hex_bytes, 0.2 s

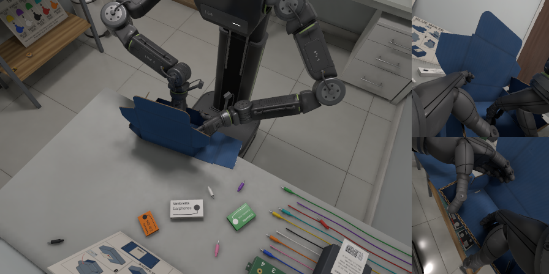R -65 914 618, 3 97 26, -11 26 -96, 72, tips 13 -3 104, 17 83 105, 4 81 106, -11 82 102, -23 81 89. L -29 859 556, -88 37 29, 38 21 90, 81, tips 18 32 88, 17 -110 89, 3 -111 91, -11 -111 88, -26 -107 68. Base. Camera 1740, 3 86 50, 100 -3 0

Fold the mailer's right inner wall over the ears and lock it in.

8087C17596CB8028031558008008008117E78048008008008008008008008008007FC7FB8028008008000007E37FE8018008008008008008008008008007FF80F815800800800
